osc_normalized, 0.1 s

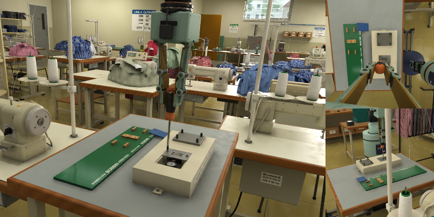R 634 -222 231, 0 0 -100, -99 16 0, 32. Base. Camera 377 505 417, 35 -90 -28, -93 -38 5

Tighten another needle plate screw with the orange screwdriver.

[0.004, 0.003, 0.000, 0.000, 0.001, 0.240, 1.00, 0.000, 0.000, 0.000]
